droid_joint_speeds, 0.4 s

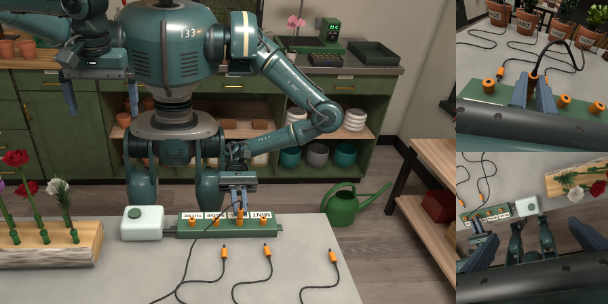R joints 126 31 -101 101 -59 92 -112, 404 -100 1229, 0 0 -100, 0 -100 0, 110. L joints 51 48 -127 123 -48 -95 122, 361 203 901, 97 1 -24, 1 -100 1, 14. Torso joints 484. Base. Camera 1049 100 1562, -82 7 -56, 6 100 4

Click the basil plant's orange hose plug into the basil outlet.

[0.00, -0.01, 0.00, -0.02, 0.00, 0.01, -0.01, 0.00, -0.12, 0.03, 0.12, -0.05, 0.00, 0.11, -0.01, 1.00, -0.003, 0.000, 0.000, 0.000]
